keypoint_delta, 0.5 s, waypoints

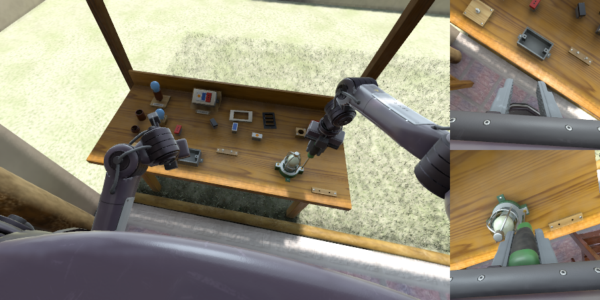R 332 661 418, 0 100 0, 89 0 -46, 29. L -166 567 334, -12 91 40, 96 0 29, 34. Base. Head 11 57. Camera 840, 0 84 54, 100 0 0

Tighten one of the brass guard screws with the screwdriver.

R499504500524501472476501529 L500500500 B500500500
